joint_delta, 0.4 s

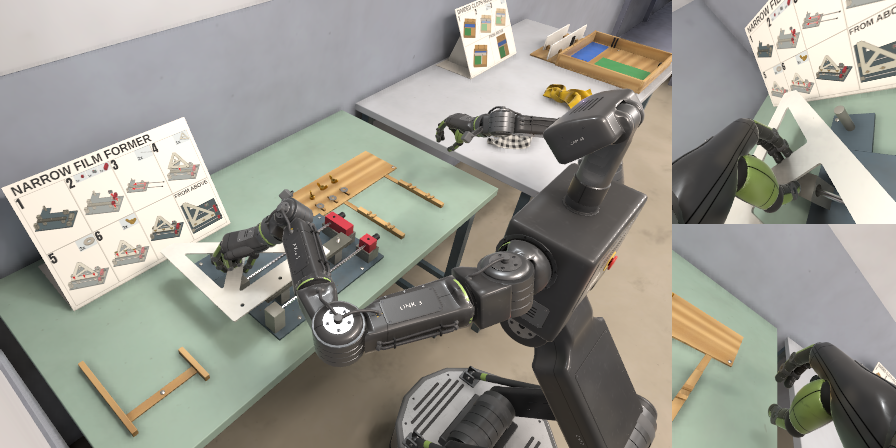R joints 63 72 -60 127 34 -74 64, 505 -320 153, 32 -12 -94, 93 -14 34, 28, tips 15 25 124, 24 68 125, 7 69 125, -10 40 66, -22 39 59. L joints 74 63 -71 96 37 -83 76, 567 447 115, 13 14 -98, -71 -68 -18, 29, tips 15 -24 124, 24 -68 125, 6 -69 126, -10 -43 56, -22 -42 51. Torso joints 366. Base. Camera -131 895 980, 49 -56 -67, -72 -69 5

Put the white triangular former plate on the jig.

R499501500501499501501501t500500500i500500500m500500500r500500500l500500499 L499403498512468416559485t502483496i499509498m500506498r500500500l500500500
